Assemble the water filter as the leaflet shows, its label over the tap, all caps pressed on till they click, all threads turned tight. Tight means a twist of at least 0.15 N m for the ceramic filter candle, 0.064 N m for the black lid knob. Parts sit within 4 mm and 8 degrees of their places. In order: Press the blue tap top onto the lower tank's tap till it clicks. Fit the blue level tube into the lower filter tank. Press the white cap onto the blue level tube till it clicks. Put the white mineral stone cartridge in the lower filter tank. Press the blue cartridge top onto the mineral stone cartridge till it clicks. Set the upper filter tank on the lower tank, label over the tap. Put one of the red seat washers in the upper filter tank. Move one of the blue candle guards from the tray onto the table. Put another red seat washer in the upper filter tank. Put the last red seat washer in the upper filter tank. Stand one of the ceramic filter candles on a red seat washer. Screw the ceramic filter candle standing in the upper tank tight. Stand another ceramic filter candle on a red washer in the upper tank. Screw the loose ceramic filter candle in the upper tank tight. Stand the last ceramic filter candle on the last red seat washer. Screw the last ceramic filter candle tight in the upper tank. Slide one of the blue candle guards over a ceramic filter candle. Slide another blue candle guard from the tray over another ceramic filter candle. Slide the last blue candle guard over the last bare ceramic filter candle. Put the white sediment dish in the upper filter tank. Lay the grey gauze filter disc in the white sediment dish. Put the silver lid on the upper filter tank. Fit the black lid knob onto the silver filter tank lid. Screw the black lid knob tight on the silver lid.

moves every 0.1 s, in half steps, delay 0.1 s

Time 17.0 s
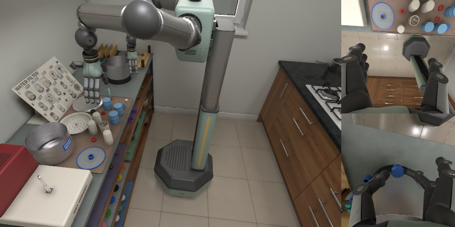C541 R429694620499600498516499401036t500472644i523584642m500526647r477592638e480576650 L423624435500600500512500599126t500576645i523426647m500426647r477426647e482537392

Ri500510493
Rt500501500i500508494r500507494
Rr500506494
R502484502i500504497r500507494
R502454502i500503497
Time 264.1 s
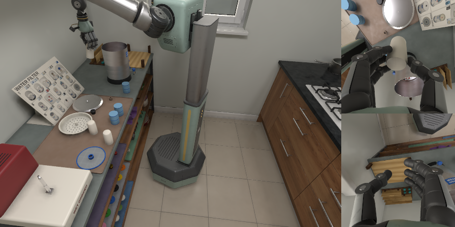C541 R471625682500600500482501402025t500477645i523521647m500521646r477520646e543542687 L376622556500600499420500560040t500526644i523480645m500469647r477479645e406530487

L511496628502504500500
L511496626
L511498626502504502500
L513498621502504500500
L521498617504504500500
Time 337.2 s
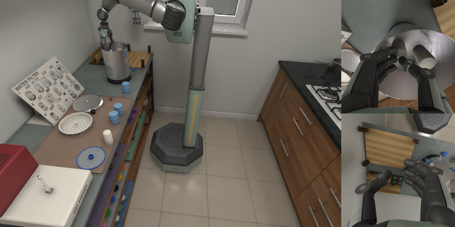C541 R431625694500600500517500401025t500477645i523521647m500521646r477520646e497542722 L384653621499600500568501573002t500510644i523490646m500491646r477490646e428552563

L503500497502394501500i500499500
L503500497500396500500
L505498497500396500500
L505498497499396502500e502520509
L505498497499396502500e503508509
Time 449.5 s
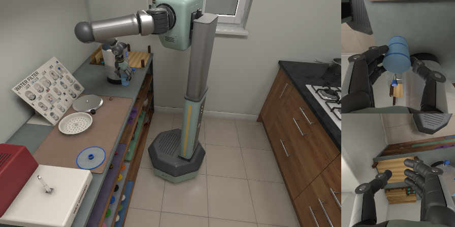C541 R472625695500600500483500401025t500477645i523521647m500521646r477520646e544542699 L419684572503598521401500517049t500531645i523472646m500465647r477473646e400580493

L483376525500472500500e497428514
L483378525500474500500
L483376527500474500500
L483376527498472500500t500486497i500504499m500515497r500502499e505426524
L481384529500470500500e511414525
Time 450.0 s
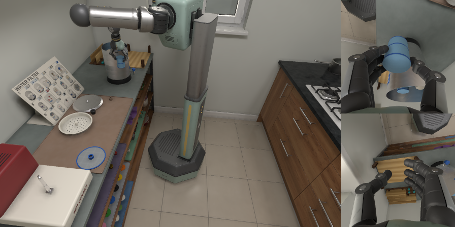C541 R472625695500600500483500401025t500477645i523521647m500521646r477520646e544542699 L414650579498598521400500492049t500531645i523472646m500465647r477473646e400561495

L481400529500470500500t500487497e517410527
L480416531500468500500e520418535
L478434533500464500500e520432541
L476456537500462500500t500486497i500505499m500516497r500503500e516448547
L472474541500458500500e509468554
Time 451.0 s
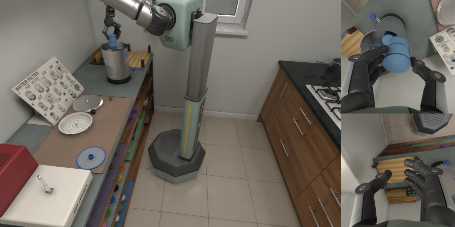C541 R472625695500600500483500401025t500477645i523521647m500521646r477520646e544542699 L399625601485598514432500427049t500532645i523472646m500465647r477473646e407534519

L468532548502450502500
L466532546502450502500
L468532544500452500500e518522579
L470526542500458502500e526512577
L476520535502464502500t500487497i500504499m500515497r500502499e521518565
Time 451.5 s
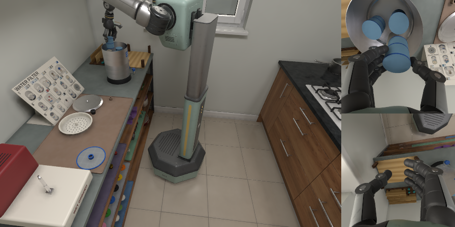C541 R472625695500600500483500401025t500477645i523521647m500521646r477520646e544542699 L389634615481598505473500404049t500532645i523472646m500465647r477473646e409540540

L485514523502474502500
L491508512500484502500
L496504502500492500500
hold
Lt500486497i500505499m500516497r500503500
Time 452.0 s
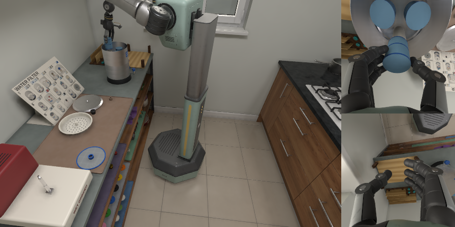C541 R472625695500600500483500401025t500477645i523521647m500521646r477520646e544542699 L385638621479598501495499400049t500532645i523472646m500465647r477473646e413543551

hold
L502498496
L500508494504500498500
L498520490
L498528490504500498500
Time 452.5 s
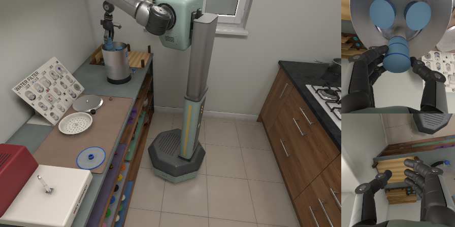C541 R472625695500600500483500401025t500477645i523521647m500521646r477520646e544542699 L385639621480598502495501400049t500532645i523472646m500465647r477473646e412544550

L498532494502500498500
L500540496
L504548498
L502550498t500487497i500504499m500515497r500502499
L502548496
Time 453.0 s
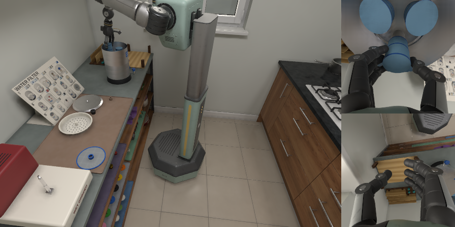C541 R472625695500600500483500401025t500477645i523521647m500521646r477520646e544542699 L384649620482598503495502400049t500532645i523472646m500465647r477473646e410550550

L502538496
L500526496
L502514496
L502508496
hold
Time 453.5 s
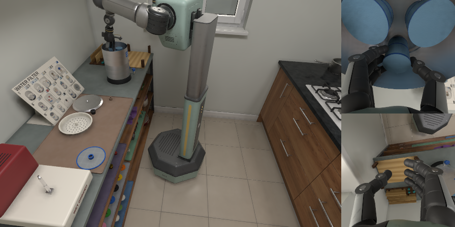C541 R472625695500600500483500401025t500477645i523521647m500521646r477520646e544542699 L384659620482598503495502400049t500532645i523472646m500465647r477473646e409557551

hold
Lt500486497m500516497r500503500
hold
Lt500489498m500512498r500502500
Lt500496500i500501500m500504500r500501500
L502496496t500501500i500499500m500499500r500499500
hold
Lt500501500i500499500m500499500r500498500
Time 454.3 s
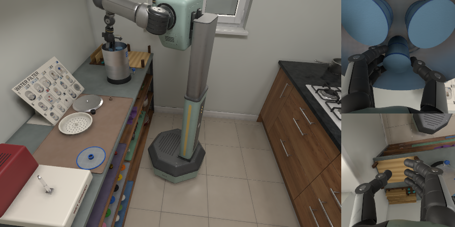C541 R472625695500600500483500401025t500477645i523521647m500521646r477520646e544542699 L384659620481598503495502400052t500533645i523472646m500464647r477473646e409557551

Li500499500m500499500
Lt500503500i500497500m500497500r500496500
Lt500506500i500493500m500495500r500493500
Li500493500m500496499r500493500
Lt500503499m500499499
L502492498t500501500m500501500
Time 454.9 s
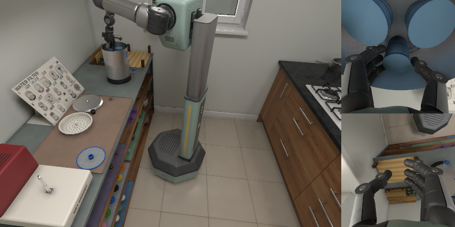C541 R472625695500600500483500401025t500477645i523521647m500521646r477520646e544542699 L384659620481598503495502400061t500537645i523466646m500459647r477466646e409557551

L502472498m500503500r500498500e506482506
L502444496m500503500e508464502
L502412494e510448494
L499398482500496500500t500498500i500502500r500502500
L491436436500486498500t500494500i500505500m500504500r500506500
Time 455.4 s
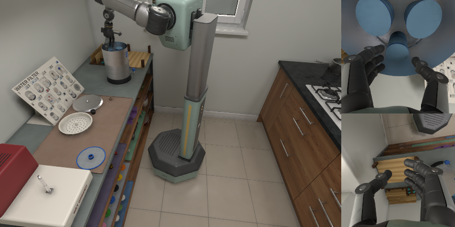C541 R472625695500600500483500401025t500477645i523521647m500521646r477520646e544542699 L384648620481598503494502400059t500539645i523464646m500462647r477464646e410549549

L485484393502476496500t500491500i500509500m500508500r500509500
L478508371502472494500t500489500i500511500m500511500r500511500
L475512367502472494500t500489500i500510500m500512500r500510500e473504395
L479512369502472494500t500495500i500504500m500506500r500504500e483502397
L482510371502470496500t500495500i500504500m500505500r500504500
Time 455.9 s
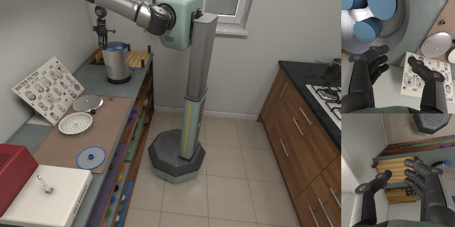C541 R472625695500600500483500401025t500477645i523521647m500521646r477520646e544542699 L379641594484599501515503401039t500529645i523474646m500472647r477474646e403544525

L482510371500470496500t500496499i500501500m500502500r500501500
L480510371500470496500t500487496i500506499m500506499r500506499
L480510373502472496500t500499500i500501500m500502500r500501500e511512399
L480510373504472496500t500493498i500504499m500504499r500503499e519512399
L480510373504472496500t500505502i500499501m500499501r500499501e523518403
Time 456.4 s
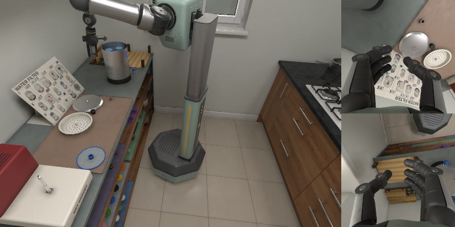C541 R472625695500600500483500401025t500477645i523521647m500521646r477520646e544542699 L373644559488599498542504409023t500519643i523479646m500479646r477479646e403547494

L480512371502472496500t500504501e527522409
L480510373502472496500e534520414
L482510375502470496500
L482510377504470498500
L480510375504472498500
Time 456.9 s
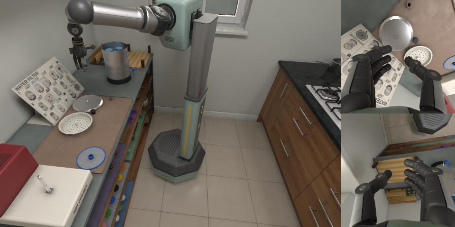C541 R472625695500600500483500401025t500477645i523521647m500521646r477520646e544542699 L367647524493600499566504425028t500523645i523478647m500478647r477478647e413553466

L482510373502472498500
L482512375502472498500e538522452
L482520381504472498500e532518462
L483528399504476500500
L488544415502480500500
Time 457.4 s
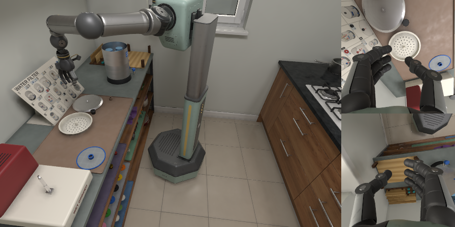C541 R472625695500600500483500401025t500477645i523521647m500521646r477520646e544542699 L361651489495600502584505445028t500523645i523478647m500478647r477478647e424561449

L491562432500484500500
L494584452500490500500e492534502
L497598470500494500500e484538509
L499616484e475536523
L500616498
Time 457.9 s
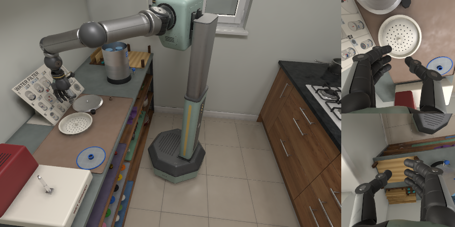C541 R472625695500600500483500401025t500477645i523521647m500521646r477520646e544542699 L358671472496600502590504457029t500524645i523478647m500478647r477478647e425569448

L502608502500500502500
L504592502
L504564502
L502536502
L502514502
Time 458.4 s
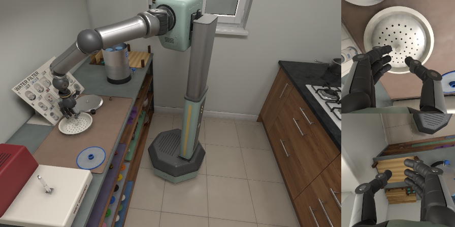C541 R472625695500600500483500401025t500477645i523521647m500521646r477520646e544543699 L358699472496600502590504457029t500524645i523478647m500478647r477478647e418578456

hold
hold
hold
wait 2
L502498502
hold
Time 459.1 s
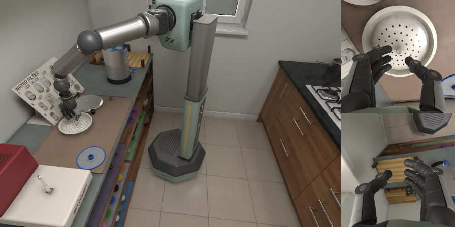C541 R472625695500600500483500401025t500477645i523521647m500521646r477520646e544543699 L358701472496600502590505457029t500524645i523478647m500478647r477478647e418579456

hold
L504502502
L502518502
L502534500e493528514
L502542500
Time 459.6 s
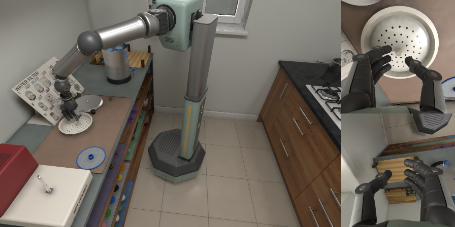C541 R472625695500600500483500401025t500477645i523521647m500521646r477520646e544543699 L358704473495600502590505457029t500524645i523478647m500478647r477478647e417580457

L502542498
L500528500500500502500
L502516500
hold
hold
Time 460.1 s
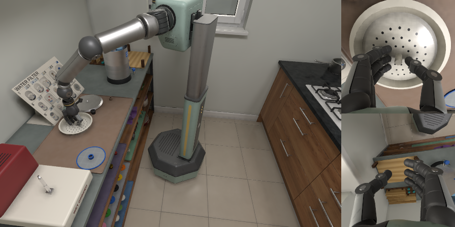C541 R472625695500600500483500401025t500477645i523521647m500521646r477520646e544543699 L358712472495600502590505457029t500524645i523478647m500478647r477478647e415587461

Lt500499501i500502500m500503500r500502500
Lt500496501i500505500m500506500r500505500
Lt500495500i500505500r500505500
Lt500494500i500505500m500506500r500505500
Lt500494500i500505500m500506500r500505500
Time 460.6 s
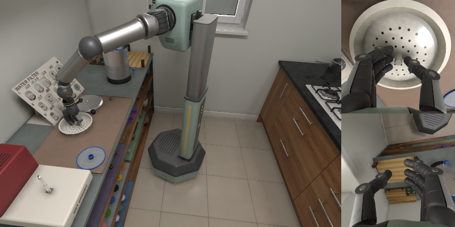C541 R472625695500600500483500401025t500477645i523521647m500521646r477520646e544543699 L358712472495600502590505457021t500520645i523482647m500483647r477482647e415587461

Lt500494500i500505500m500506500r500505500
Lt500494500i500505500m500506500r500505500
Lt500500499i500506500m500502499r500505500
Li500506500r500505500
Li500506500r500505500
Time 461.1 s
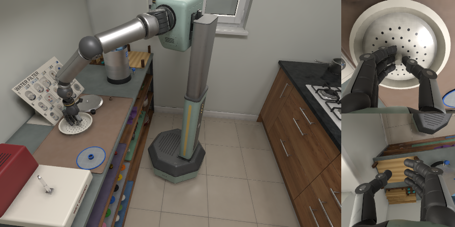C541 R472625695500600500483500401025t500477645i523521647m500521646r477520646e544543699 L358712472495600502590505457014t500517646i523489647m500486648r477489647e415587461

Li500506500r500506500
Lt500497499i500501499m500503499r500501499
Lt500493498i500501498m500504498r500501498
Lt500492497i500501498m500505498r500501498
Lt500494499i500500499r500500499
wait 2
L502492500t500495498m500506498
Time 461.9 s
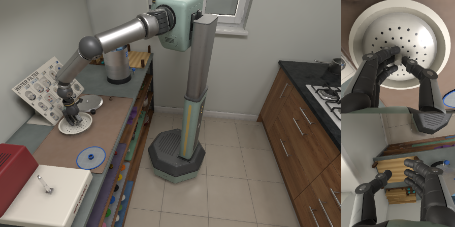C541 R472625695500600500483500401025t500477645i523521647m500521646r477520646e544543699 L358712472495600502590505457012t500516645i523495645m500486647r477494645e415587461

L502486500i500501500r500501500
L502476500m500507498
L504464502t500495498
L506456508
L507448514500504500500t500494498i500501500m500508497r500501500
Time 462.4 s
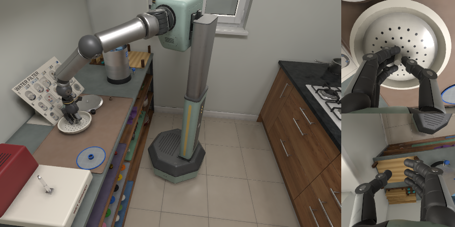C541 R472625695500600500483500401025t500477645i523521647m500521646r477520646e544543699 L358708472495600502590505457012t500515645i523495645m500485647r477495645e417584458

L509444530500508500500t500493497m500509497
L512442545500510500500t500492497i500502500r500501500
L517444559500514498500r500501500
L520444571500516498500m500510497r500501500e496476504
L522442575500516500500e492472506
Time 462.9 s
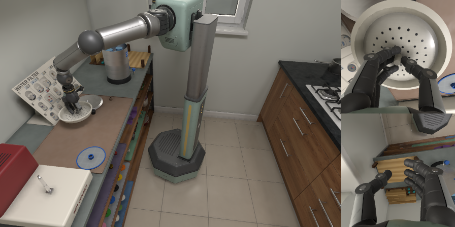C541 R472625694500600500483501401025t500477645i523521647m500521646r477520646e544543699 L360693482495600503587506450012t500514644i523497645m500485648r477496645e420578454

L522440575500516500500m500511496
L522442573500516500500
L522442573500518500500
L520440573500518500500
L520442573500516498500
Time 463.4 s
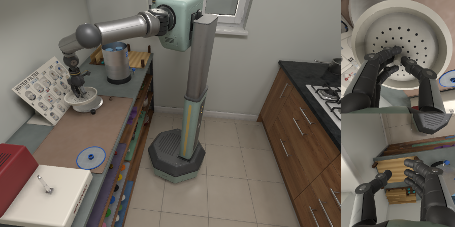C541 R472625695500600500483500401025t500477645i523521647m500521646r477520646e544543699 L366677503495600503577506437011t500514644i523498645m500485648r477496645e418572455

L522444573500516498500
L522442573500518500500
L522442571500518500500e476470539
L520442573500516500500
L520442573500516500500
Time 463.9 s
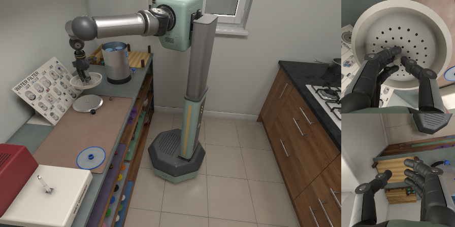C541 R472625695500600500483500401025t500477645i523521647m500521646r477520646e544543699 L371662523496600504566506425011t500514644i523498645m500485648r477496645e413565463

L522440575500518498500e477456551
L522442573500516498500e479448557
L520440573500516500500e483442561
L522442571500518500500e487446559
L520440573500518500500e489452561
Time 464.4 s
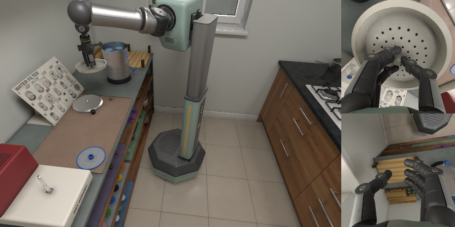C541 R472625695500600500483500401025t500477645i523521647m500521646r477520646e544543699 L376646544497600504553505416011t500514644i523498645m500485648r477496645e408553476

L520446573500516500500i500501500m500512496r500501500e493450564
L520450573502516500500e495454566
L522458573502518500500e495466566
L522466573500518500500e495474568
L520476573500516500500
